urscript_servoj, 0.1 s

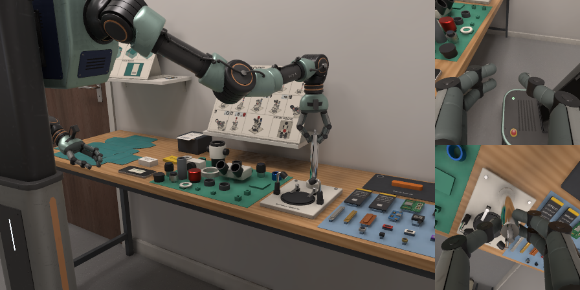R joints 37 41 55 30 -98 42, 530 -594 184, 0 -4 -100, 43 -90 4, 13, tips 0 -15 144, 12 15 146, -12 16 146. L joints -36 17 115 77 -78 -7, 217 91 101, 0 -88 -47, -100 0 0, 30, tips 0 24 145, 12 -23 146, -12 -23 146. Torso joints 803. Base. Camera -748 -954 532, 84 47 -27, 48 -87 -3
servoj([0.6527, 0.7164, 0.9581, 0.5229, -1.7025, 0.7257]) # right
rq_move(228) # right
set_thumb([0.000, -0.015, 0.144]) # right
set_index([0.012, 0.015, 0.146]) # right
set_middle([-0.012, 0.016, 0.146]) # right
servoj([-0.6308, 0.2909, 2.0100, 1.3477, -1.3621, -0.1285]) # left
rq_move(195) # left
set_thumb([0.000, 0.024, 0.145]) # left
set_index([0.012, -0.023, 0.146]) # left
set_middle([-0.012, -0.023, 0.146]) # left
set_torso([0.803])
set_base([0.000, 0.000, 0.0000])

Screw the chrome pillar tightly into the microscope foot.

servoj([0.6716, 0.7064, 0.9404, 0.4960, -1.7118, 1.1646]) # right
rq_move(255) # right
set_thumb([0.000, 0.016, 0.126]) # right
set_index([0.012, -0.013, 0.131]) # right
set_middle([-0.012, -0.013, 0.131]) # right
servoj([-0.6316, 0.2919, 2.0098, 1.3489, -1.3612, -0.1297]) # left
set_index([0.012, -0.023, 0.147]) # left
set_middle([-0.012, -0.023, 0.147]) # left
set_base([0.000, 0.000, 0.0002])
